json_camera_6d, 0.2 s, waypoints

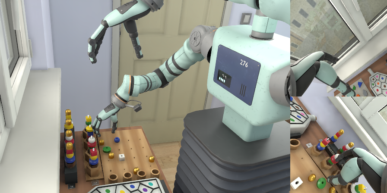R -148 134 1006, -8 89 45, -91 12 -39, 44, tips 13 11 105, 20 67 105, 5 68 106. L -58 -85 548, -8 89 45, 92 -11 37, 81, tips 13 10 103, 18 -89 104, 3 -90 105. Base. Camera 705, 8 -89 -45
{"right": {"position": [-0.148, 0.134, 1.006], "rotation": [0.400, 0.441, -0.803, -0.913, 0.120, -0.389], "gripper": 0.044, "thumb": [0.013, 0.011, 0.105], "index": [0.020, 0.067, 0.105], "middle": [0.005, 0.068, 0.106]}, "left": {"position": [-0.058, -0.085, 0.548], "rotation": [-0.373, -0.442, 0.816, 0.925, -0.105, 0.365], "gripper": 0.081, "thumb": [0.013, 0.010, 0.103], "index": [0.018, -0.089, 0.104], "middle": [0.003, -0.090, 0.105]}, "base": [0.000, 0.000, 0.000]}

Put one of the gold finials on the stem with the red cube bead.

{"right": {"position": [-0.110, 0.168, 0.989], "rotation": [0.425, 0.430, -0.797, -0.902, 0.122, -0.414], "gripper": 0.044, "thumb": [0.013, 0.011, 0.105], "index": [0.020, 0.065, 0.105], "middle": [0.005, 0.068, 0.106]}, "left": {"position": [-0.058, -0.085, 0.548], "rotation": [-0.372, -0.442, 0.816, 0.925, -0.106, 0.364], "gripper": 0.081, "thumb": [0.013, 0.010, 0.103], "index": [0.018, -0.089, 0.104], "middle": [0.003, -0.090, 0.105]}, "base": [0.001, 0.000, 0.000]}
